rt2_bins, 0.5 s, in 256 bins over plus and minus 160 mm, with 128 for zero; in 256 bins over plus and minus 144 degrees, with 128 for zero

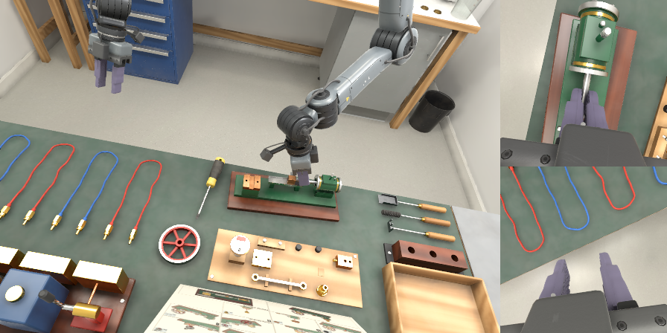R 357 -280 201, 42 0 -91, 0 -100 0, 40. L 304 307 79, -3 37 -93, 94 32 10, 7. Base. Camera 858 270 768, -60 -14 -79, -38 92 13

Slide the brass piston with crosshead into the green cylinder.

0 128 128 128 128 128 128 147 127 131 128 128 128 128 255 128 128 128
